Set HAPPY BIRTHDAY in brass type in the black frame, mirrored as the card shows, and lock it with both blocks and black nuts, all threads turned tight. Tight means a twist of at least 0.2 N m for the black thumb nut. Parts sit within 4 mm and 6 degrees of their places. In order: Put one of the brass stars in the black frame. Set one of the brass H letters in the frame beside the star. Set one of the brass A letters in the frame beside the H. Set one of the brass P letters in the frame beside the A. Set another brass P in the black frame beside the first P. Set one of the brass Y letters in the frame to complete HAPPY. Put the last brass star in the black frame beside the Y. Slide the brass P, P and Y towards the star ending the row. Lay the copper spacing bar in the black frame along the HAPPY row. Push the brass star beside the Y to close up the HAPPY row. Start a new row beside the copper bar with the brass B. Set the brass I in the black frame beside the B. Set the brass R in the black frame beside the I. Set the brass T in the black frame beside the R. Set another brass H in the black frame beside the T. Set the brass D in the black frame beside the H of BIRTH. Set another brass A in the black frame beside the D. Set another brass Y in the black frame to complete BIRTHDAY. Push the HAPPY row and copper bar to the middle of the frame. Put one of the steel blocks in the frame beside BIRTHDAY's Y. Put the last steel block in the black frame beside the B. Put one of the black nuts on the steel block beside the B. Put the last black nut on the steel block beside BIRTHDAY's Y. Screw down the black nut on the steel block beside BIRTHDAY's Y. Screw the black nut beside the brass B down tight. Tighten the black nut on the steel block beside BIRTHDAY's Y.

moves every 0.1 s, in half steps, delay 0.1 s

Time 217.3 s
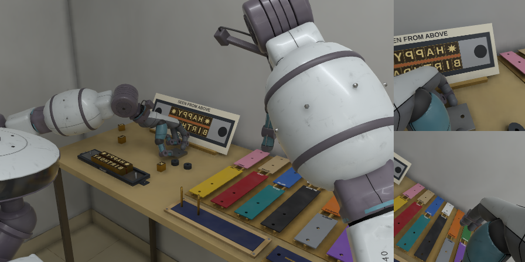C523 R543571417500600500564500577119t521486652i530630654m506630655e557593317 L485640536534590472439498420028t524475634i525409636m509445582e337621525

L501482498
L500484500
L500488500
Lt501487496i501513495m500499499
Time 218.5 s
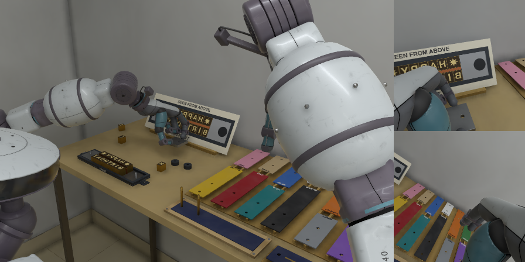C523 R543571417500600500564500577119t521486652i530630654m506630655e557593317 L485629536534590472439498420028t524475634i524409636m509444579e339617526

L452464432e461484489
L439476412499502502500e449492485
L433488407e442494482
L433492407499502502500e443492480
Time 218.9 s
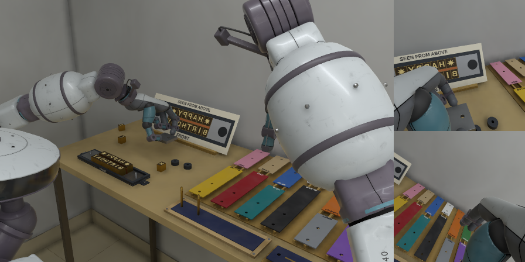C523 R543571417500600500564500577119t521486652i530630654m506630655e556593317 L473621520534590472439499421028t524475634i524409636m509444579e327613522

L434496405e441494479
L437504409e450498479
L449526425e454506481
L462548445496504503500
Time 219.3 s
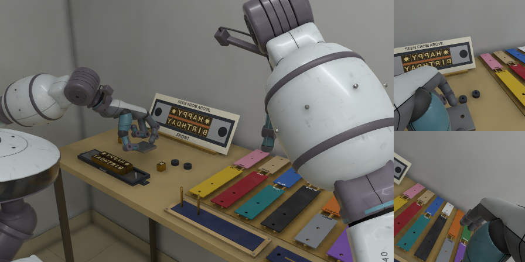C523 R543571417500600500564500577119t521486652i530630654m506630655e557593317 L460621503534590473439499421028t524475634i524409636m509444579e318613519

L479556470
L493548492
L500530500
hold
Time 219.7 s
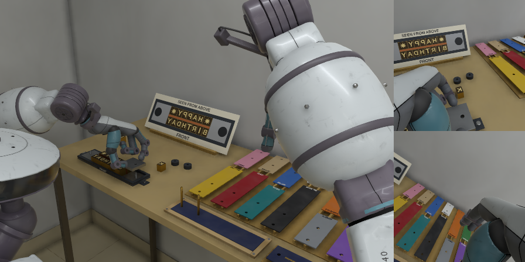C523 R543571417500600500564500577119t521486652i530630654m506630655e557593317 L454632495532590471438497422028t524475634i524409636m509444579e311617517

hold
hold
hold
L499502502501500498500
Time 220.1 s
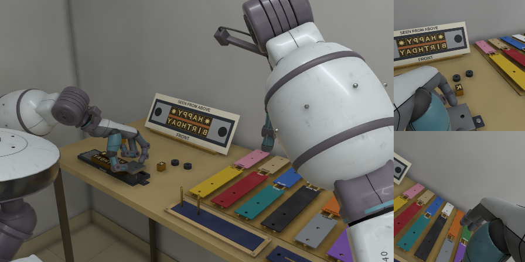C523 R543571417500600500564500577119t521486652i530630654m506630655e557593317 L455633495532590471438497422028t524475634i524409636m509444579e311617517

L497506501500502496500
L497506501500502496500
L499504502
L499502502
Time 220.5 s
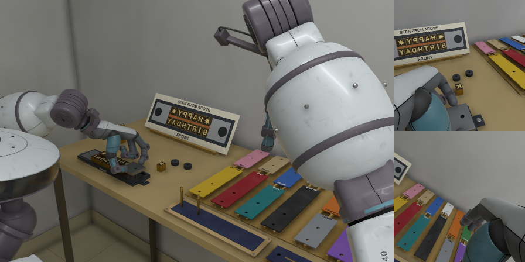C523 R543571417500600500564500577119t521486652i530630654m506630655e557593317 L454634496534589471437499422028t524475634i524409636m509444579e309618516

L499502502
L497504501
L498506499
L500508500
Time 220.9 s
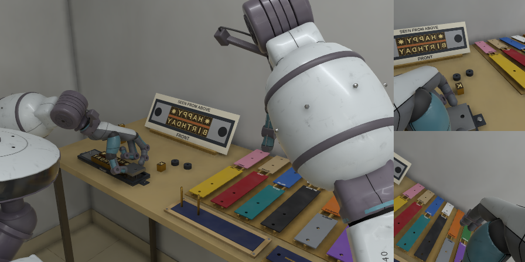C523 R543571417500600500564500577119t521486652i530630654m506630655e557593317 L454635496534589471437499422028t524475634i524409636m509444579e309619515

L500510500
L500508500
hold
hold
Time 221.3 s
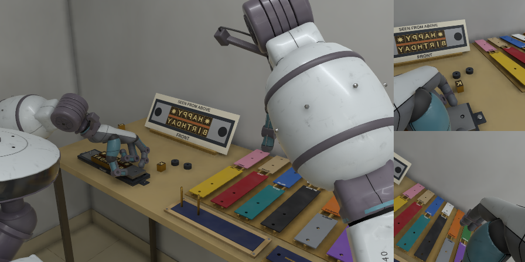C523 R543571417500600500564500577119t521486652i530630654m506630655e557593317 L454637496534589471437499422028t524475634i524409636m509444579e309619515

L500500500501500503500
L500502500
L500504500501500503500
L500506500
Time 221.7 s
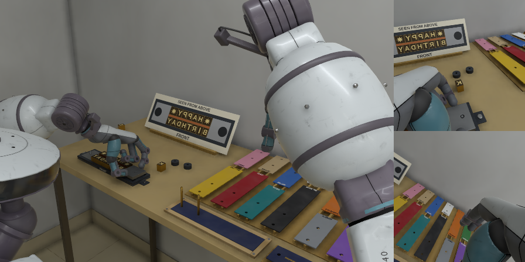C523 R543571417500600500564500577119t521486652i530630654m506630655e557593317 L454637496533590471437498422028t524475634i524409636m509444579e309619516

L500506500
L500504500
hold
hold
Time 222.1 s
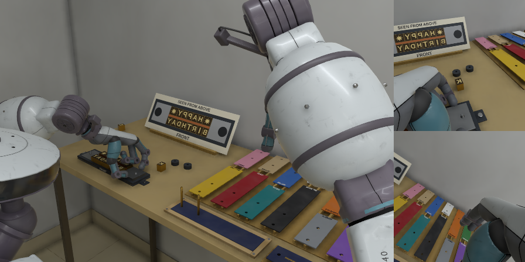C523 R543571417500600500564500577119t521486652i530630654m506630655e557593317 L454639496533590471437498422028t524475634i524409636m509444579e309619516

L500500500t500490498i501510497m500500499
Lt500497499i500504499m500500499
Lt500501500i500499500m500500501
Lm500500501
Lt500502500i500498500
L498496499t500502501i500498501m500501505
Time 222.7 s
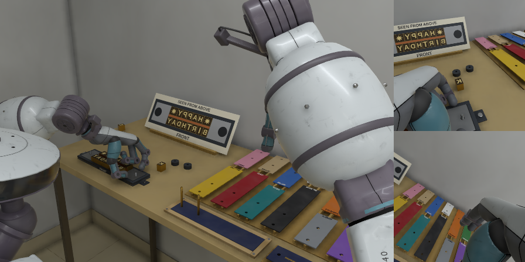C523 R543571417500600500564500577119t521486652i530630654m506630655e557593317 L454638496533590471437498422030t524476634i524408636m508444580e309619516

L500492500m500500507
L500482500m500500507
L500474500m500500507e502486501
L491468500t500499499m500501506e497484496
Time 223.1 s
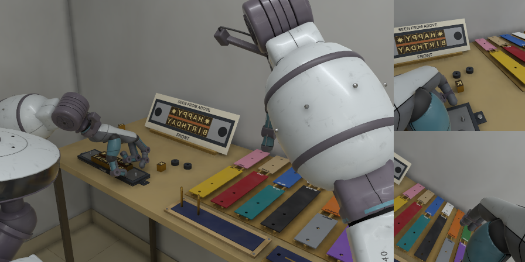C523 R543571417500600500564500577119t521486652i530630654m506630655e557593317 L454635496533590471437498422032t524478635i524407637m508444588e310618516

L482466500m500501504e488486492
L471474502
L463486503
L474496503m500500501
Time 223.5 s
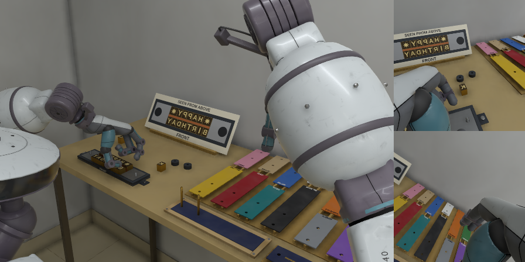C523 R543571417500600500564500577119t521486652i530630654m506630655e557593317 L448629496533590472437498422030t524477634i524407637m508445592e305616513

hold
L500500500
hold
L502498501502498501500t500499499i500502498
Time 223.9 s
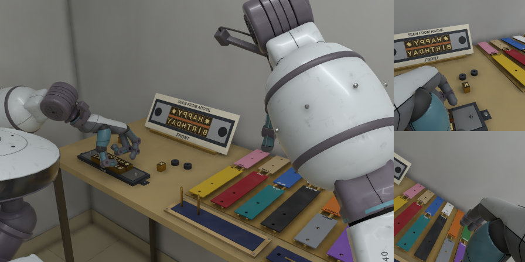C523 R543571417500600500564500577119t521486652i530630654m506630655e557593317 L447629496533590471437498422030t524477634i524407637m508445593e303617513

L516494512505492504500t500495499i500505498
L537490524510482511500
L561484535515472520500i500505500
L575482544517466525500t500497500i500503500e646444552
